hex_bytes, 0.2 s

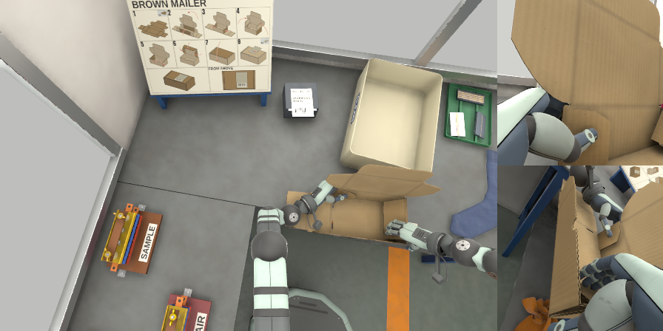R 465 959 88, -1 100 -4, -74 2 67, 60, tips 12 3 105, 18 76 106, 3 76 105, -10 80 102. L 315 962 239, 94 34 -3, -19 43 -88, 0, tips 17 -34 101, 18 -50 105, 4 -44 102, -10 -41 100. Base. Camera 1827, 0 94 33, 100 0 0

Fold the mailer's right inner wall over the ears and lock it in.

7BD8138087E881563B6388008438008007DA8007FF7F3800800800800800800800800800800FFF800800800800800800800800800800800800800800800
